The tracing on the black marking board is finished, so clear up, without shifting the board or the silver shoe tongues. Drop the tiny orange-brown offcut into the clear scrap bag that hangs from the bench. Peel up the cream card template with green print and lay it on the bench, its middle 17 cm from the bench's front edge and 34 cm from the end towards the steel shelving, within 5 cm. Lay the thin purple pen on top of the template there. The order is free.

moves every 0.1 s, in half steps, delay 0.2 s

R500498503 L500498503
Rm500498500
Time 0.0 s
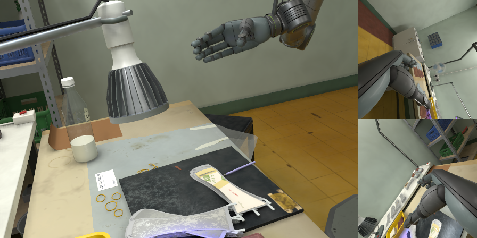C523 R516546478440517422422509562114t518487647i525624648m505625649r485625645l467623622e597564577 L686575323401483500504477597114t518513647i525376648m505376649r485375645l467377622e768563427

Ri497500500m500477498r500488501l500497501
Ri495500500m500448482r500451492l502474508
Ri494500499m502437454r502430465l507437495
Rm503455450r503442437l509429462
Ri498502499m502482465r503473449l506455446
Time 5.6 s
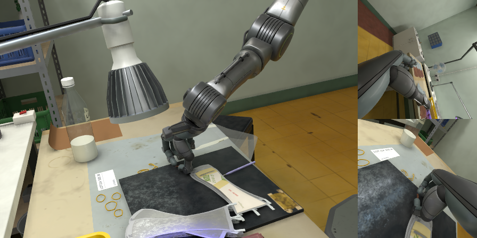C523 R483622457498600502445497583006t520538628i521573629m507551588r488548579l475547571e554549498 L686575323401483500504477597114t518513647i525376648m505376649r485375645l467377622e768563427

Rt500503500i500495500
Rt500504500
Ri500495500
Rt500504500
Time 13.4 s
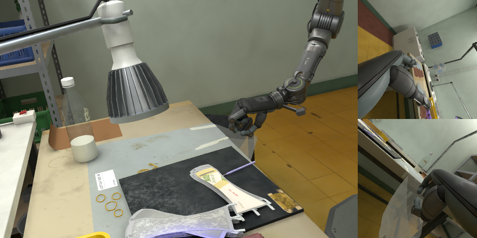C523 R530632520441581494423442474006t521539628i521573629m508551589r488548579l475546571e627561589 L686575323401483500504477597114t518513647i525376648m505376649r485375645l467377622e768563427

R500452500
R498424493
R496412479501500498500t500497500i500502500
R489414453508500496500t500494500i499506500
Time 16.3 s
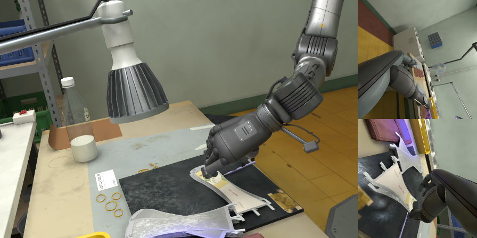C523 R509610430468582548413495451020t520529628i520583629m508551589r488548579l475546571e585565496 L686575323401483500504477597114t518513647i525376648m505376649r485375645l467377622e768563427

R499500502
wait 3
R502518504
R502536504
R503544505
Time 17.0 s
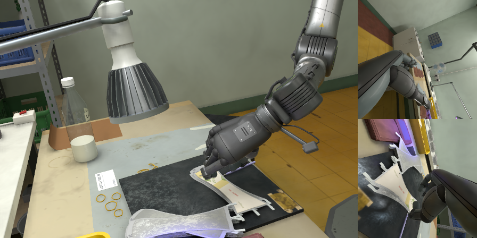C523 R509611429468582548413495451020t520529628i520583629m508551589r488548579l475546571e584565496 L686575323401483500504477597114t518513647i525376648m505376649r485375645l467377622e768563427

R502536504499502502500
R500528503
R500522503
hold
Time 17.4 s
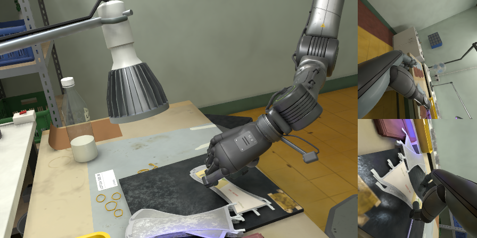C523 R509618430468582548413494451020t520529628i520583629m508551589r488548579l475546571e586565495 L686575323401483500504477597114t518513647i525376648m505376649r485375645l467377622e768563427

R502506501
hold
hold
hold
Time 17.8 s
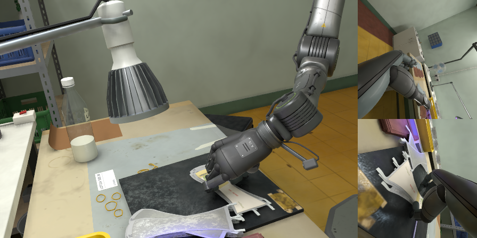C523 R509620430468582548413494452020t520529628i520583629m508551589r488548579l475546571e586565495 L686575323401483500504477597114t518513647i525376648m505376649r485375645l467377622e768563427

Rt500503500i500497500
Rt500502500i500498500m500500499
Rt500505499i501495499m500500497r500500497l500501498
Rt500508497i501493497m500500496r500500496l501500497
Ri501493497m500500496l501501497
Rt501507498m500500496r500500497l501501497
R498492506t501505499i501495499m500500496r500500497l501501497
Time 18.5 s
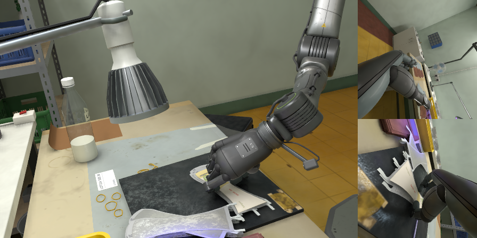C523 R509620430468582548413494452016t520532628i520580629m508552586r488548576l475547569e586565495 L686575323401483500504477597114t518513647i525376648m505376649r485375645l467377622e768563427

R495482509m500500496r500500497
R491472518m500500496r500501497l500500497
R485468529t500502500i500498500m500500496r500501497
R482468536t500501500m500501497r499501497l500501498
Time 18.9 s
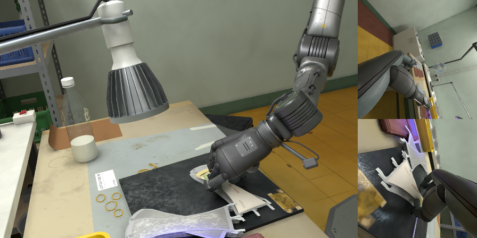C523 R509619430468582548413494452008t521537627i521575628m508552581r489548572l475548565e586566495 L686575323401483500504477597114t518513647i525376648m505376649r485375645l467377622e768563427

R482472539i500499500m500501499r499501498l500501499
R486480530t500501500i500499500m500501502r500501501l500500501
R492488517t500501500m500500504r500500503l500499503
Ri500499500m500499505r500499504
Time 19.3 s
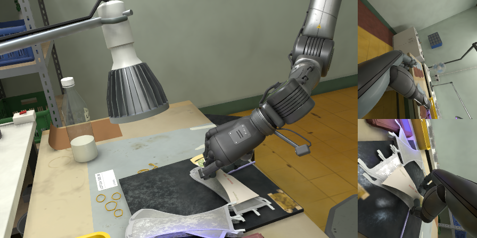C523 R506614436468582548413494451009t520537627i521575629m508552577r488549569l475549562e584567501 L686575323401483500504477597114t518513647i525376648m505376649r485375645l467377622e768563427

Rt500501500m500499504r500499503l501499503
Ri500499500m500500504r500499503l501499503
Rt500501500
R494496513i500499500m500500502r500500502l500500502
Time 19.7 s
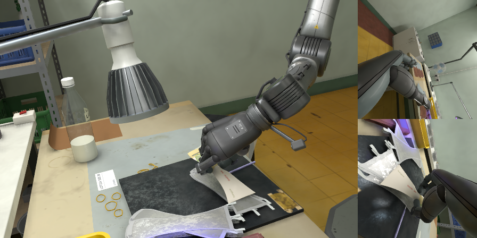C523 R505613437468582548413494452010t520536628i521576629m508552582r488549573l474547566e583567503 L686575323401483500504477597114t518513647i525376648m505376649r485375645l467377622e768563427

R486492530m500500502
R474486556501500498500r500500501
R462482580r500500501
R453480598501502498500i500499499l501500501
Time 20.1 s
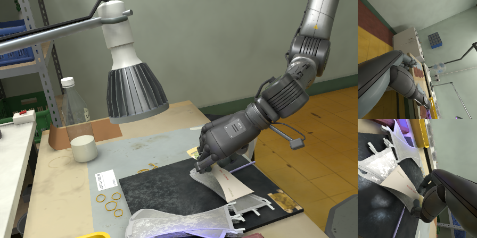C523 R504612439468582548413494452011t520535629i521576630m508552585r488548576l474547569e582567504 L686575323401483500504477597114t518513647i525376648m505376649r485375645l467377622e768563427

R450484608m500500501
R448490612501502498500r500500501
R446496613
R446502610501502498500
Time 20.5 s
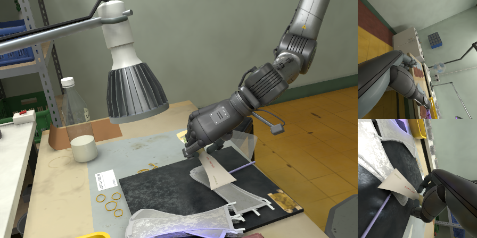C523 R496609457469582549412495452011t520535629i521577630m508552586r488548577l475547569e574567523 L686575323401483500504477597114t518513647i525376648m505376649r485375645l467377622e768563427

R448508612
R449514610500502497500
R450516608
R453522598501502498500
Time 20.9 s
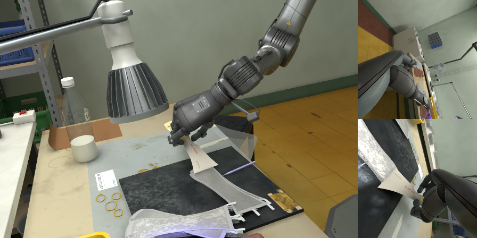C523 R488610474470582549412496453011t520535629i521577630m508552587r488548577l475547570e568564536 L686575323401483500504477597114t518513647i525376648m505376649r485375645l467377622e768563427

R462530584
R470536563501500498500
R481540546
R488536531
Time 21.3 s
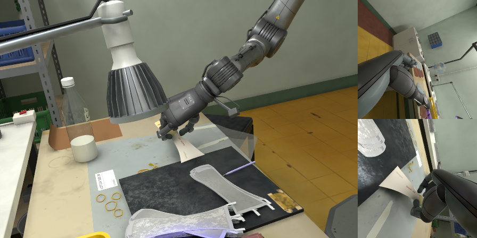C523 R480614491471582550411498454011t520535629i521577630m508552587r488548577l475547570e563560550 L686575323401483500504477597114t518513647i525376648m505376649r485375645l467377622e768563427

R495532519
R498522509
hold
Rt500500499i500499500
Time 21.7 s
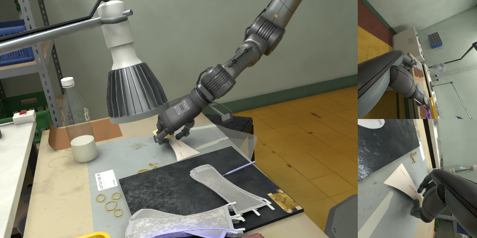C523 R477621498472582550412498453011t520535629i521577630m508552587r488548577l475547570e563559553 L686575323401483500504477597114t518513647i525376648m505376649r485375645l467377622e768563427

Rt500498500i500502500m500500501l500500501
Rt500495500i500505500m500500502r500500501
Rt500494500i500505499
Ri499504499
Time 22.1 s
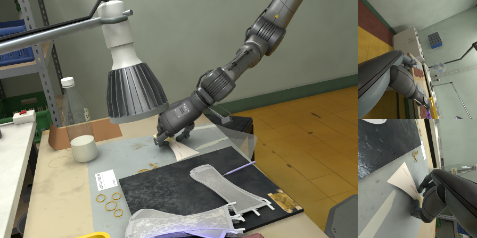C523 R477622498472582550412498453013t520534628i521577630m508552587r488548577l475547570e563559553 L685575323401483500504477597114t518513647i525376648m505376649r485375645l467377622e768563427

Rt500498500i499502500
hold
hold
hold
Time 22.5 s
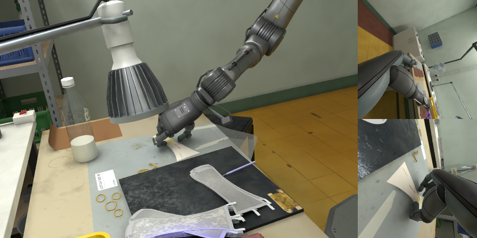C523 R477622498472582550412498453021t520528628i520583630m508552588r488548578l475547571e563559553 L686575323401483500504477597114t518513647i525376648m505376649r485375645l467377622e768563427

hold
R503496500
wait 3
R503474500
R507452498500498500500t500502500i500498500
R511444493500488500500t501506500i501495500
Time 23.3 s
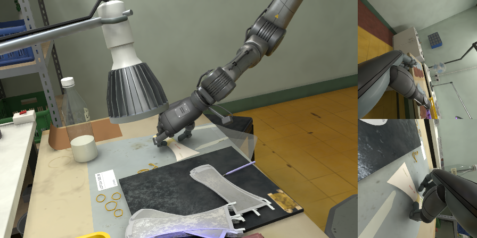C523 R477622498472582550412498453021t520528628i520583630m508552588r488548578l475547571e563559553 L686575323401483500504477597114t518513647i525376648m505376649r485375645l467377622e768563427

R517454488502476501500i501495500
R522468485502466501500t500503500i500495500
R524476483502458501500i501495500
R525482481502456501500t500501500i501495500
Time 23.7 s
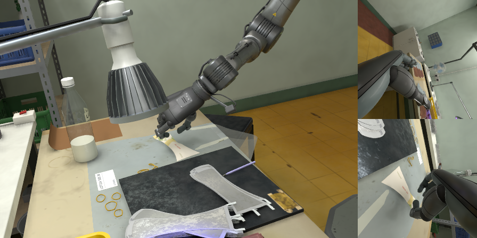C523 R479614496467581548416498445014t521533628i521578630m508552588r488548578l475547571e562557557 L686575323401483500504477597114t518513647i525376648m505376649r485375645l467377622e768563427

R525486481502454501500t500502500
R526488480502454501500t500503500
R528488481500454500500t500504500
R528486481500454500500t500501499i500498499m500500499
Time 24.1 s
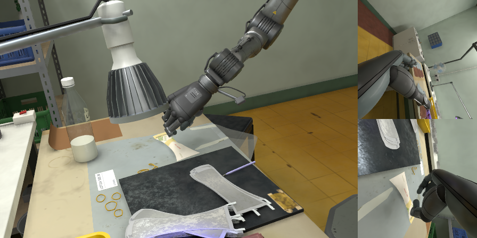C523 R482611492455580539434499425010t521535628i522573630m508552588r488548578l475547571e564556565 L686575323401483500504477597114t518513647i525376648m505376649r485375645l467377622e768563427

R526486483500454500500i499500500m499500500
R525488481502454501500
R526488480502454501500t500502499i500498499m500500499r500500499l500500499
R525488481502454501500t500501500i500501500m500500501r500499501l500500501
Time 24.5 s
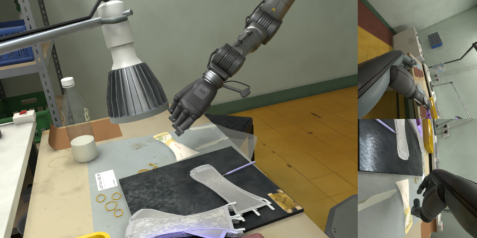C523 R487608487444580524460499408008t521537628i521573630m507552588r488548578l475547571e565553573 L686575323401483500504477597114t518513647i525376648m505376649r485375645l467377622e768563427

R525488481500454500500t500502500i500501500m500500501l500500501
R523488480500454500500t500501501m500500501r500500501
R523488480501454498500
R522490482501454498500
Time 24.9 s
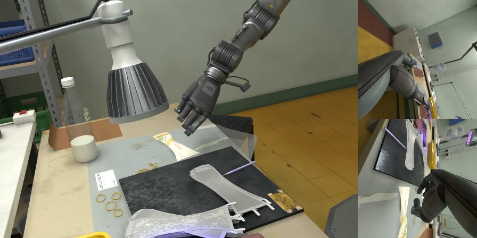C523 R490607483439579510484500401006t521539627i521573629m507552589r488547579l474547571e564550577 L686575323401483500504477597114t518513647i525376648m505376649r485375645l467377622e768563427

R522492482500454500500
R522492482500454500500
R523494480500454500500
R522494482503454500500
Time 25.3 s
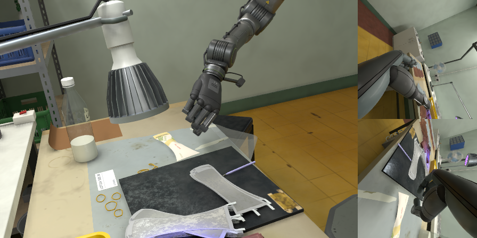C523 R494606479438578494512502401006t521539628i521573629m507552589r488548579l474547571e561546581 L686575323401483500504477597114t518513647i525376648m505376649r485375645l467377622e768563427

R522496479501456498500
R525496471503462492500
R531496464508470483500
R537496453511482473500
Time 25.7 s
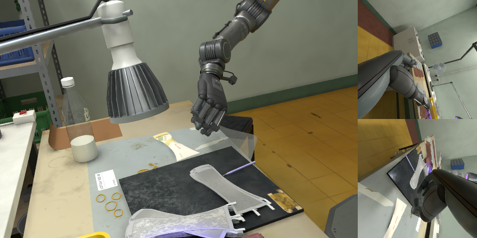C523 R498605475442578479538503407006t521539628i521573629m507552589r488548579l474547571e558544581 L686575323401483500504477597114t518513647i525376648m505376649r485375645l467377622e768563427

R545500443516492464500
R548506439519498459500
R550510437521500458500
R548514436521500458500
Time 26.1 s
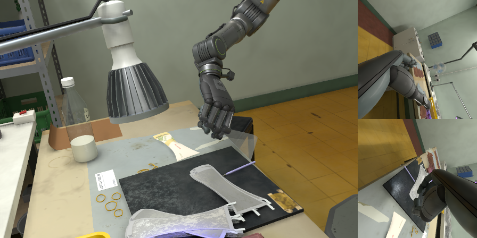C523 R505606466457588479548502412006t521539628i521573629m507552589r488548579l474547571e554545573 L685575323401483500504477597114t518513647i525376648m505376649r485375645l467377622e768563427

R547516437521500458500
R545518439519500459500
R545518443520500462500
R536514454516500470500
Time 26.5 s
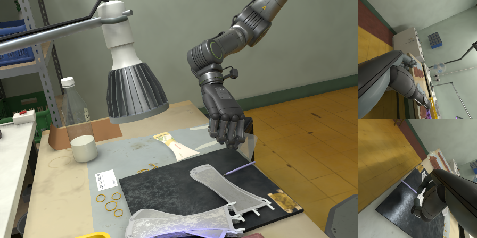C523 R516610454484598492548501412006t521539628i521573629m507552589r488548579l474547571e552551551 L685575323401483500504477597114t518513647i525376648m505376649r485375645l467377622e768563427

R525508469512500479500
R515504484
R507500495502500494500
hold
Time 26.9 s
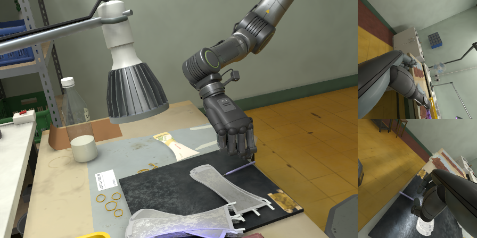C523 R521612448499600500548500412006t521539628i521573629m507552589r488548579l474547571e551553540 L686575323401483500504477597114t518513647i525376648m505376649r485375645l467377622e768563427

hold
hold
R500518500
R500536500499498502500
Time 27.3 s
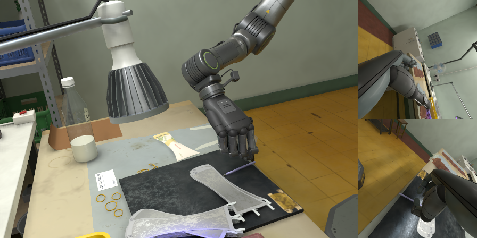C523 R522612448500600500548500412006t521539628i521573629m507552589r488548579l474547571e551553538 L686575323401483500504477597114t518513647i525376648m505376649r485375645l467377622e768563427

R502544501
R500538503
R500530503
R502522501
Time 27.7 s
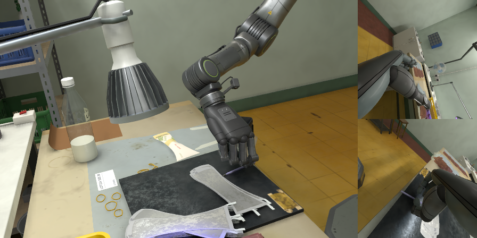C523 R521618447500600500549500413006t521539628i521573629m507552589r488548579l474547571e553554536 L686575323401483500504477597114t518513647i525376648m505376649r485375645l467377622e768563427

R502514501
hold
hold
Rt500501500i500499501
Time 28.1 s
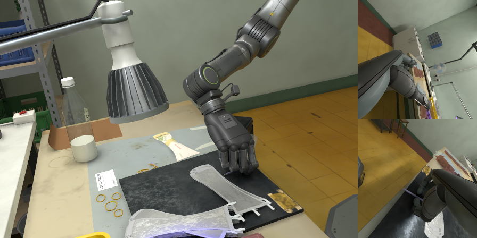C523 R521622447500600500549500413006t521539628i521573629m507552589r488548579l474547571e554555535 L686575323401483500504477597114t518513647i525376648m505376649r485375645l467377622e768563427

Rt500505500i500496501
hold
Rt500504500i501495500
Rt500503500i501495500
Rt500503500i501495500
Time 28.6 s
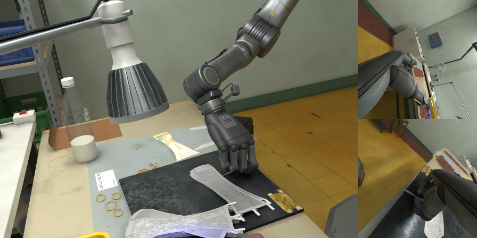C523 R521622447500600500549500413001t521543628i521571630m507551589r488548579l474547571e554555535 L686575323401483500504477597114t518513647i525376648m505376649r485375645l467377622e768563427

Rt500503500i500495500
Rt500504500i500495500
R500498503t500504500i500496500
R500492503t500501498i500498499m500500499r500500499l500500499
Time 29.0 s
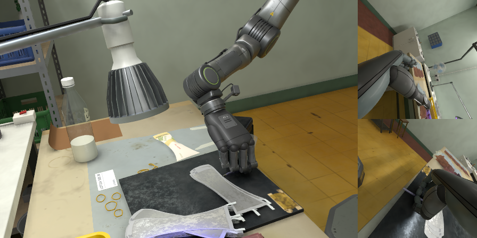C523 R521622447500600500549500413000t521546628i522565630m507551589r488548579l474547571e554555535 L686575323401483500504477597114t518513647i525376648m505376649r485375645l467377622e768563427

R500484503t501503497i501496497m500500497r500500497l500500497
R500474503t501504497m500500496r500500496l501500497
R502464501t501506497i501494497m500500496l501501497
R502464501t501507497m500500496r500500497l501501497
